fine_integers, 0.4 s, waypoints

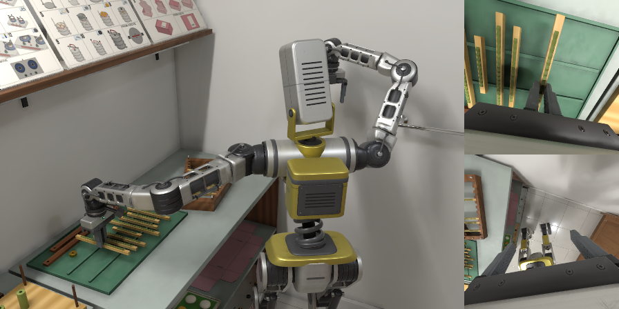R 376 -147 434, 0 0 -100, 0 -100 0, 110. L 15 708 67, 0 0 -100, -87 49 0, 11. Base. Camera -1227 342 960, 90 -6 -42, -7 -100 -1
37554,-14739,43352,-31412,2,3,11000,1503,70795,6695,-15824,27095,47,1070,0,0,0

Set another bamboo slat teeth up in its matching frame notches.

37566,-14745,43345,-31409,1,5,11000,8107,66528,10606,-12167,29006,-40,0,0,0,0
